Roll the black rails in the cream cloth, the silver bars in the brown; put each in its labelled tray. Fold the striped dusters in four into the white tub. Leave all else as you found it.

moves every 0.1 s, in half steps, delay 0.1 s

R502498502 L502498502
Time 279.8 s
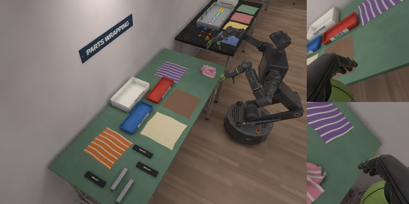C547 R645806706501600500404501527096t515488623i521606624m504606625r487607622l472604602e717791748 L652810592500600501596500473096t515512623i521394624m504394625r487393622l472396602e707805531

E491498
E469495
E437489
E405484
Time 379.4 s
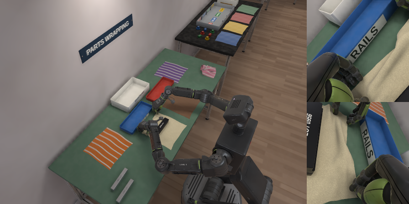C547 R507852540500600500412500452000t513553621i521550626m502547625r487547622l472549609e601806542 L482850494499600501565501424030t515476625i521431625m504431625r488431621l472429609e515810400

R502486496500496500500t502485502i500508499m500513500r500518502l499513501 L499486498500510500500t502477494i500510498m500506498
R501480495500496500500t501474504i501514500m500516501r500517500l500519500 L499480498500516500500t503470489i500515496m500508497
R501482495500494500500i499513500m500513501 L502482499500520500500t499509502i500498501m500499501r500497500l500497500
R500490496500494500500m501511501r500506499 L500490500500522500500i500493502
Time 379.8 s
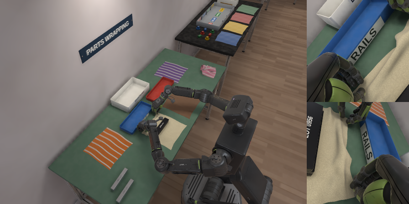C547 R507850540500600500413500450000t515546621i522558625m503556624r487561623l472561610e600805542 L482848494499600501559501419001t517455619i521441623m504437624r488436621l472434610e515809399

R501496497m500505500 L499496498500514500500i500492502
hold
hold
hold
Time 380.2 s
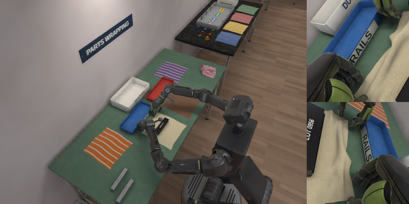C547 R507849539500600500415500448024t515527625i521567626m504566625r487567622l472569609e599804542 L482847494500600501550501414024t515473624i521433625m504433625r488433621l472431610e514808399

R501498497500498500500 L502498499500508500500
R501498497500496500500 L500498500500516500500
R501496495500496500500 L498498501500524500500
R501498495500494500500 L499498503502532499500
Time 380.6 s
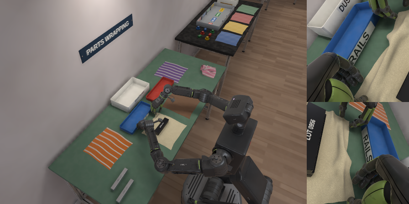C547 R507849539500600500416500446024t515527625i521567626m504567625r487567622l472569609e599804541 L482847494500600501543501410025t515473624i521433625m504433625r488433621l472431610e514808399

R500498496501494502500 L499498503503534501500
R500498496501494502500 L499498503501534502500
R501496495500494500500 L499498503500534500500
R501496495500494500500 L499498503502532499500
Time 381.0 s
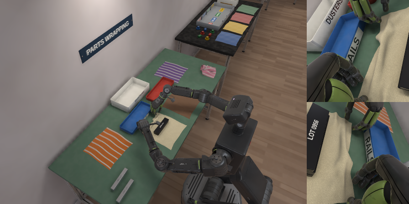C547 R506849538500600500418500442024t515527625i521567626m504567625r487567622l472569609e598804540 L481847495500600501518501402025t515473624i521433625m504433625r488433621l472431610e515808401

R499498494500492500500 L500498500500532500500
R499498494500492500500 L500498500500534500500
R501496495500494500500 L498498501500534500500
R501498495501494502500 L499500503500534500500
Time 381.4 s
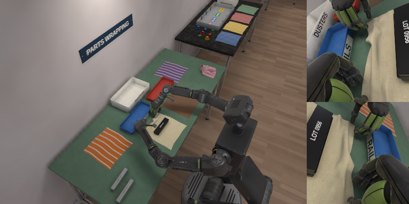C547 R506849537500600500422500438024t515527625i521567626m504567625r487567622l472569609e596804539 L480847496501600502490502401025t515473624i521433625m504433625r488433621l472431610e516806408

R501498495499494503500 L499498503501534502500
R501498495498494501500 L499498503501532502500
R501498495500494500500 L500498500500524500500
L502498499500516500500
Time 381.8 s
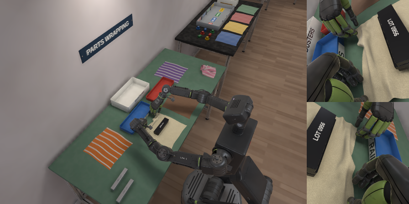C547 R506849536499600499424499434024t515527625i521567626m504567625r487567622l472569609e595804538 L480847497501600502469502405025t515473624i521433625m504433625r488433621l472431610e518803416

L501496497500510500500
hold
L503498498
hold
